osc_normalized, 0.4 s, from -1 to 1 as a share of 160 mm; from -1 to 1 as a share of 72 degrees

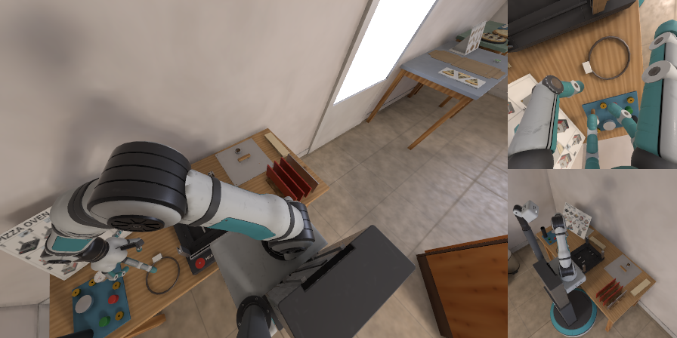R 313 499 200, 0 0 -100, -34 94 0, 54, tips 0 -35 147, 113 -37 129, 21 28 147, -21 28 147, -113 -37 129. Base. Camera 1 152 906, 47 -30 -83, -53 -85 0

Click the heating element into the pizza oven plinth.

[0.013, -0.032, -0.183, 0.000, 0.000, 0.000, 0.32, 0.000, 0.000, 0.000, 0.000, 0.000, 0.000, 0.000, 0.000, 0.000, 0.000, 0.000, 0.000, 0.000, 0.000, 0.000, 0.000, 0.000, 0.000]
